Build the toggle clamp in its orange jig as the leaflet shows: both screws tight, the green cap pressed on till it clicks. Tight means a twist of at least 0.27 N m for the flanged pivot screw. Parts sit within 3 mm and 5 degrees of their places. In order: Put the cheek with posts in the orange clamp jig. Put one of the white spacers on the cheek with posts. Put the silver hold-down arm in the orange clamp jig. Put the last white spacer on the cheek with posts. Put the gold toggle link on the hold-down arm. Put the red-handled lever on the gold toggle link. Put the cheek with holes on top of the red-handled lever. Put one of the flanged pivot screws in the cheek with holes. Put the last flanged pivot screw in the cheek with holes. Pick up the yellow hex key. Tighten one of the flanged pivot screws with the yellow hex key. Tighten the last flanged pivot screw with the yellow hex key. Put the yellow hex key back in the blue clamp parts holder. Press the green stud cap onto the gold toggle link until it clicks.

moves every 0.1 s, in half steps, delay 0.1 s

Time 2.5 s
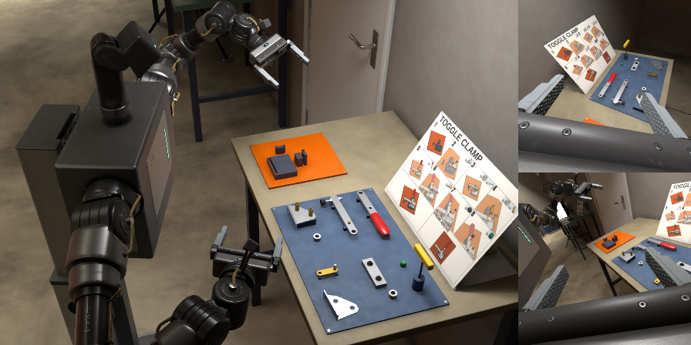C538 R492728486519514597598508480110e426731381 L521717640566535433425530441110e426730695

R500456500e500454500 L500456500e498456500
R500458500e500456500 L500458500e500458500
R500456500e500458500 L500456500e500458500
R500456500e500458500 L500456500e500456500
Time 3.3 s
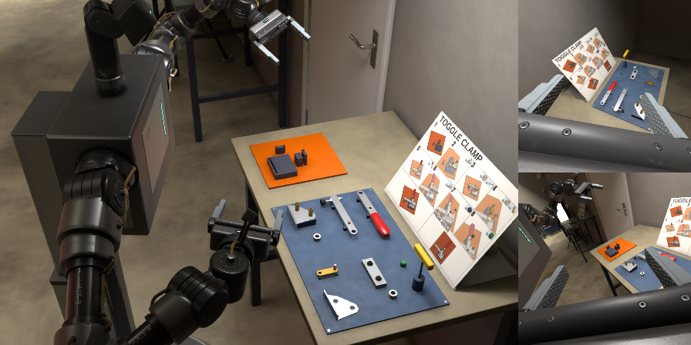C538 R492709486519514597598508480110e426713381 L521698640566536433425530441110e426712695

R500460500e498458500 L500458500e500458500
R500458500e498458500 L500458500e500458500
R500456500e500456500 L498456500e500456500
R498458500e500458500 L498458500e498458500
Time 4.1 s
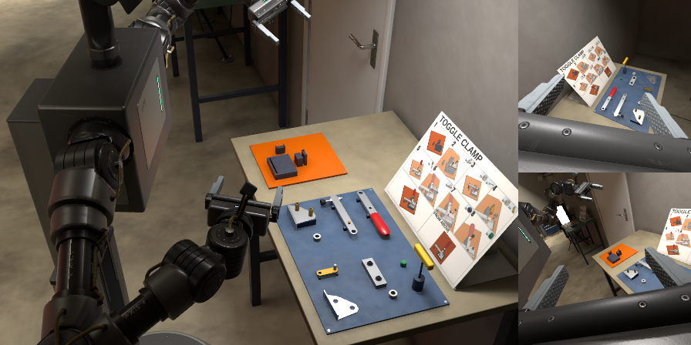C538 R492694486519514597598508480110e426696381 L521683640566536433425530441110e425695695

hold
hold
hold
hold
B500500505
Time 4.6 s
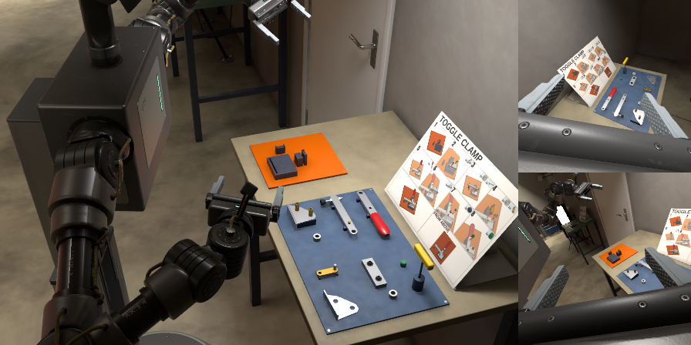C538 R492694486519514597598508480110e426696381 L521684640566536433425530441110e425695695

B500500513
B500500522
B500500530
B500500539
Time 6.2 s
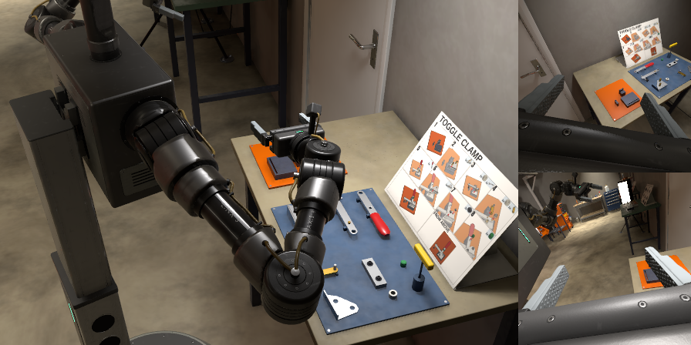C538 R506694547459514590591508540110e513696423 L441683689592536484472530409110e331695678

B500500581
B500500580
B500500576
B500500573
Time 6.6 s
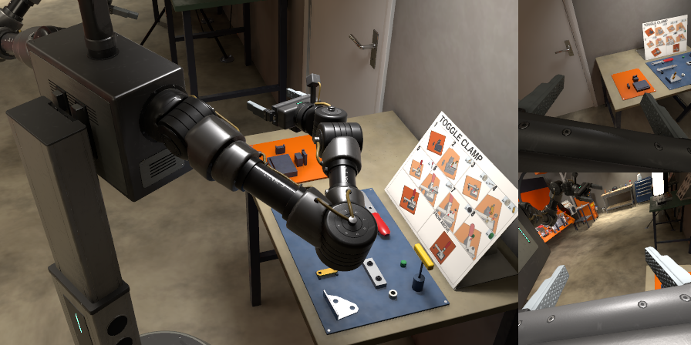C538 R501694571438514578579508561110e538696453 L403683693593535506495529405110e300696657

B500500567
B500500562
L502500500 B500500554
B500500547
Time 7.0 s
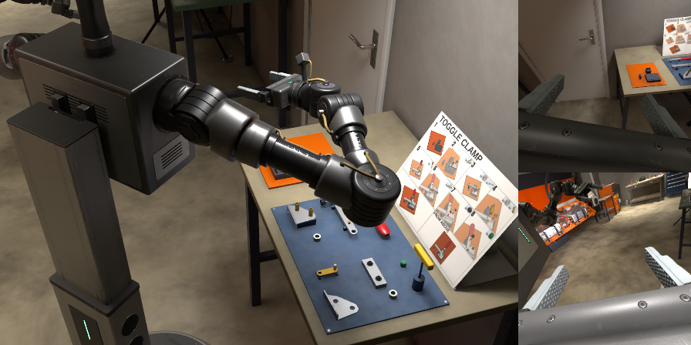C538 R493694590424514564565508576110e552696482 L372683690590535525514530406110e278696633

R502500498 B500500539
B500500532
B500500523
L502500500 B500500515
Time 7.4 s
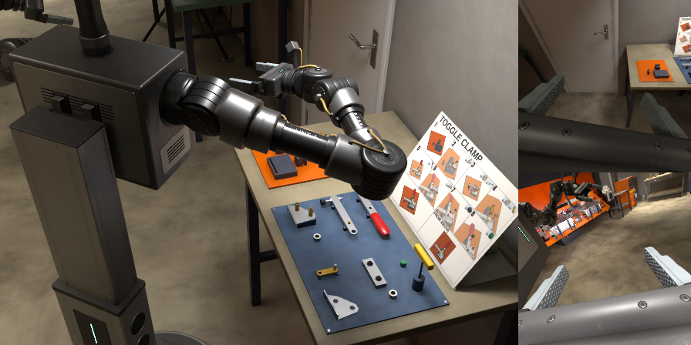C538 R486694601417514554555508583110e558696500 L354683685586536536526530408110e267695617

R502500498 L504500500
hold
hold
hold
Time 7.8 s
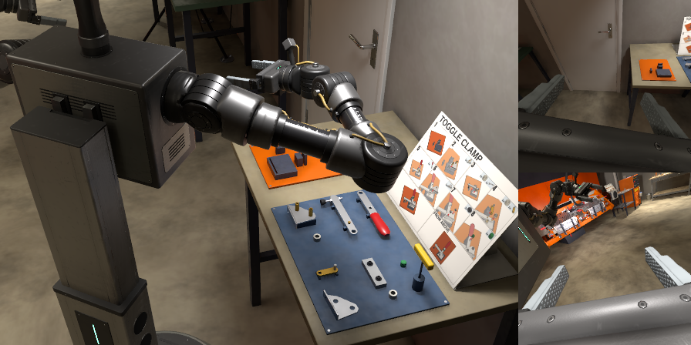C538 R484694603415514552553508584110e559696504 L350684684585536538528530409110e265695614

hold
hold
R500502502
R507512511498506500500
R520532524494516500500e500494496
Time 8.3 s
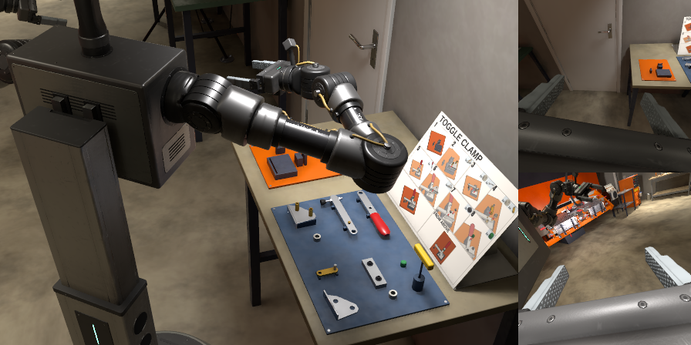C538 R484694603416514552553508584110e559696504 L351683684585536538528530409110e265695614

R535556539488526499500e503486492
R553584548482536497500e503482492
R569614547478546492500e501482486
R588640534473552486500e499482486
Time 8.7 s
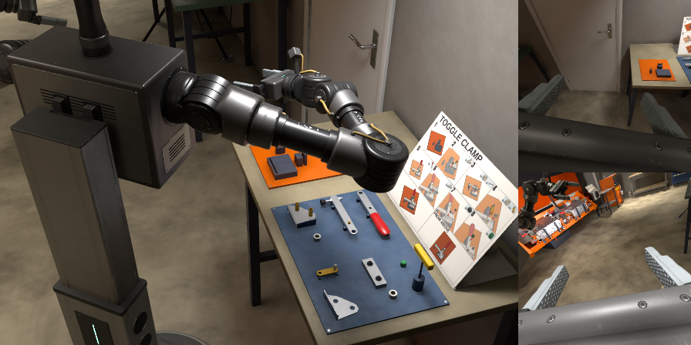C538 R491706610426519564567514573110e559694503 L351683684585536538528530409110e265695614

R601662511465554481500e499482484
R609672484462554475500e499480486
R611670458462552471500e499480484
R609656436462546469500e499480484
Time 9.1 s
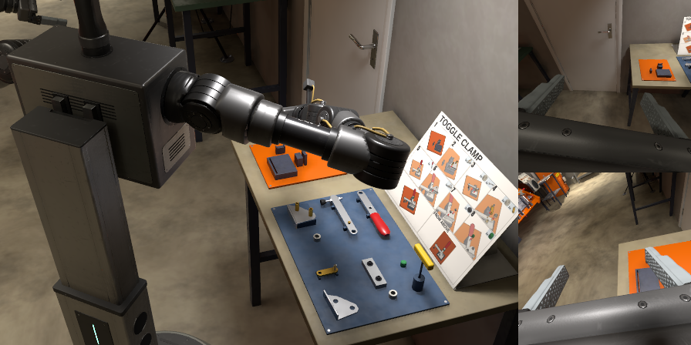C538 R511738613457543579590517540110e559691500 L351684684585536538528530409110e265695614

R594632422464538471500e499482486
R578602425470528476500e499484488
R554568442477520482500e498492494
R528534466e498496498
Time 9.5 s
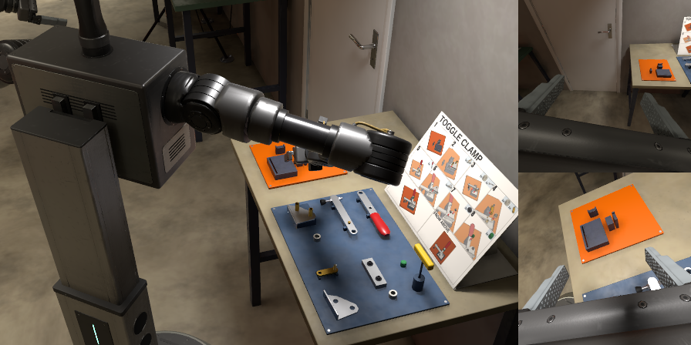C538 R531766599489567573599504511110e559687497 L351683684585536538528530409110e265695614

R509512487494504496500
hold
hold
hold
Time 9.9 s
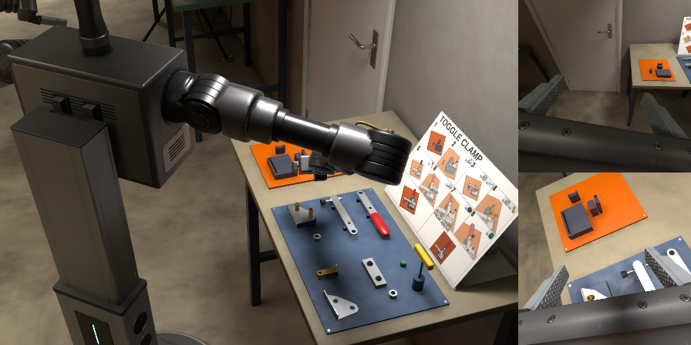C538 R535770595496572569600500506110e559686496 L351683684585536538528530409110e265695614

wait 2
L500502500
L500506504500500498500
L499512508498498496500
L501518512496496494500
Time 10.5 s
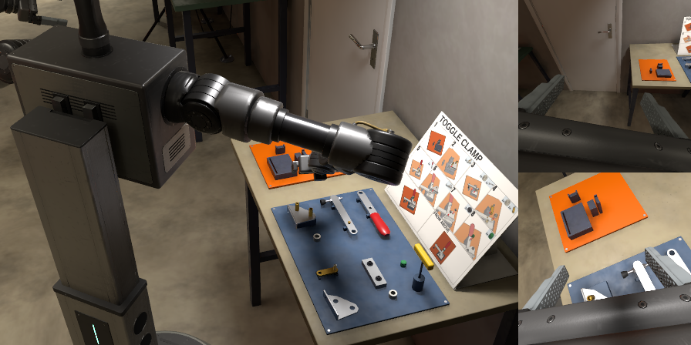C538 R535770595496572569600500506110e559686496 L351684684586535538528529409110e266696614

L503528516496496494500e508528499
L504536522495494492500e512538501
L506546527495494490500e514544499
L510556529493492487500e516548497
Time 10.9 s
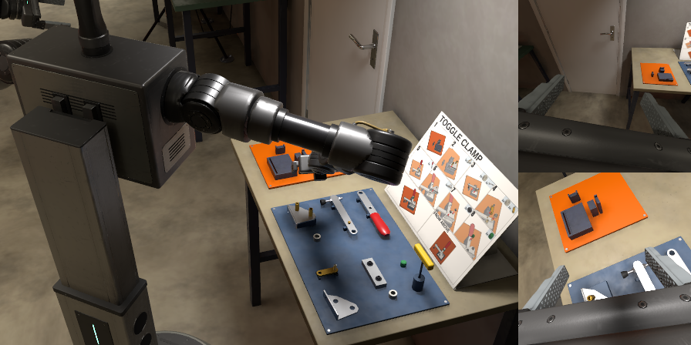C538 R535770595496572569600500506110e559686496 L351689688586532540532525409110e267701613

R500500500 L516562529491492485500e520552497
L524572530491492485500e526558498
L534582530489492485500e532562500
L546588527489492487500e538566503
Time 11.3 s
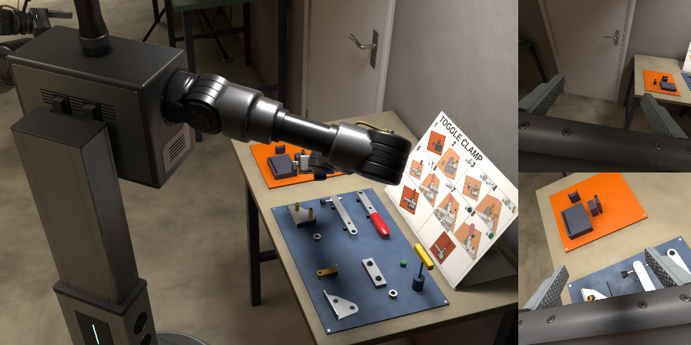C538 R535770595496572569600500506110e559686496 L355703694587526542539516409110e271712613

L560596524487492487500
L573602519487494487500
L589608512485496487500e559570510
L604608501485498491500e565568513
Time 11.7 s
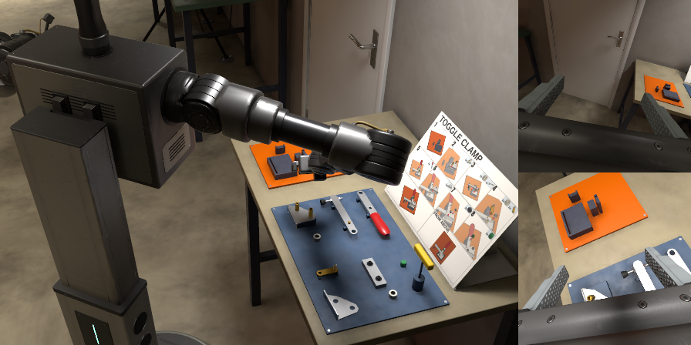C538 R534770595496572569600500506110e559687496 L367722699587521544545504411110e280726615

L621606493484500493500e571564517
L634604479486504495500e577562520
L645598468486506497500e581556520
L652588455488508499500e585550522
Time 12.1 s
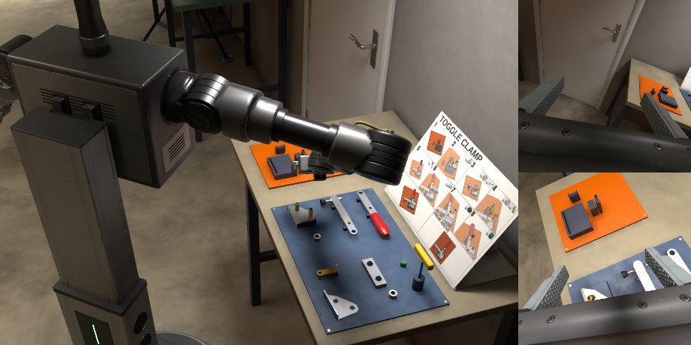C538 R534770595496572569600500506110e559687496 L392745698589521541544491410110e295739618

L657582441490512503500e587542522
L655572431494514506500e586536524
L656564421496516506500e588530524
L648554414497516508500e587524522
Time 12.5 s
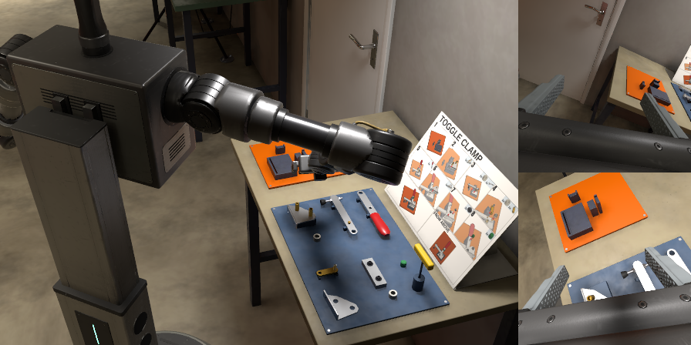C538 R535770595496572569600500506110e559687496 L424762687591524532536485408110e314749623

L637546408499518510500e585516522
L625540405501518510500e581512522
L611534408503518510500e575508519
L597528411507518511500e571502517
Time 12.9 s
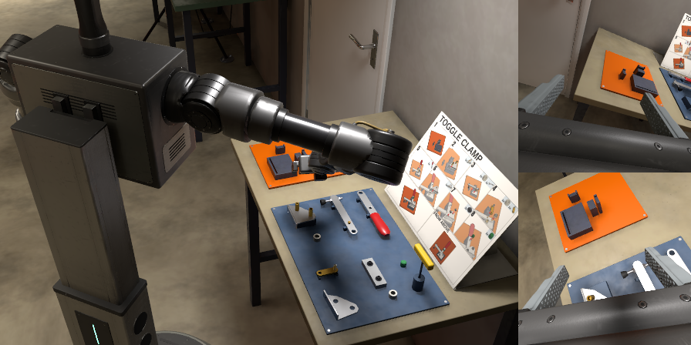C538 R535771595496572569600500506110e559687496 L454773668593530521525487404110e332753628

L582524416507518511500e563498517
L570522423507516511500e557498514
L557518434509514509500e549498512
L544514445508512507500e541496511
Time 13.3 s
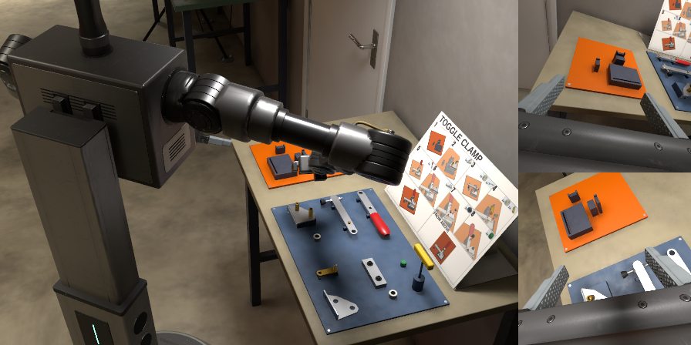C538 R535771595496572569600500506110e559687497 L472778651593536511514493401110e345753631

L533512456506510506500e533496508
L525508466506508504500e526496506
L516506477504504504500e516496503
L507502488502502502500e508498503
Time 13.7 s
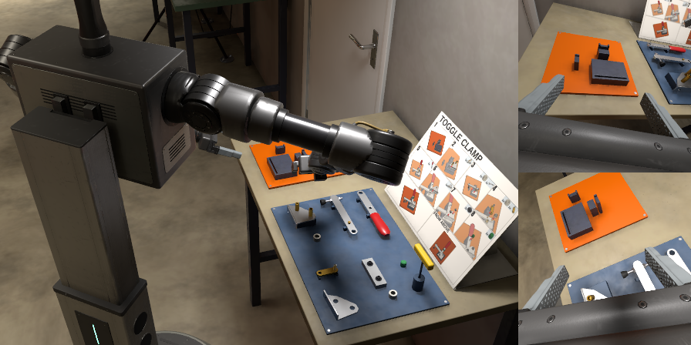C538 R535770595496572569600500506110e559687496 L480781641591540506507499400110e353752633

Le502500502
hold
L500500500
hold
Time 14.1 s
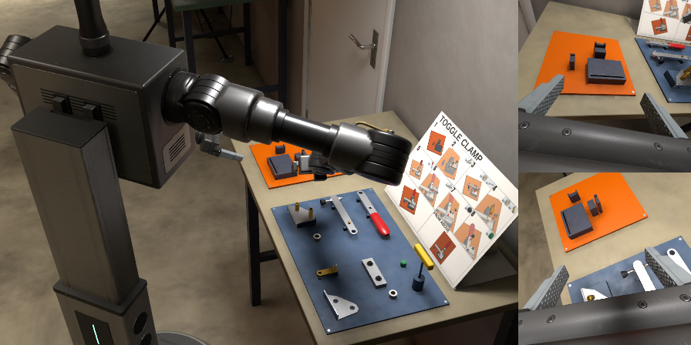C538 R535770595496572569600500506110e559687496 L481781639591541505506500400110e354752633

R496504498502502500460
R487516489504506500460
R474530476506510500460
R461542463510514501460
